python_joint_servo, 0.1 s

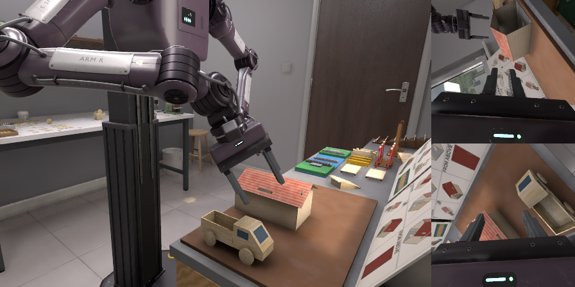R joints -18 43 -7 119 -45 -45 136, 417 -222 130, 47 18 -86, -71 -50 -49, 70. L joints 24 60 -103 98 41 30 -76, 333 104 124, 51 -85 -11, 37 34 -87, 20. Torso joints 803. Base. Camera 533 -703 338, -40 88 -24, 91 42 3
right.servo_j([-0.314, 0.744, -0.122, 2.084, -0.782, -0.789, 2.376])
right.gripper.move(0.070)
left.servo_j([0.423, 1.050, -1.797, 1.710, 0.713, 0.520, -1.324])
left.gripper.move(0.020)
torso.move(0.803)
base.move(0.000, 0.000, 0.000)

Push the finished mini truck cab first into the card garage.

right.servo_j([-0.457, 0.834, -0.188, 2.177, -0.438, -0.837, 2.109])
left.servo_j([0.475, 1.084, -1.801, 1.673, 0.646, 0.622, -1.291])
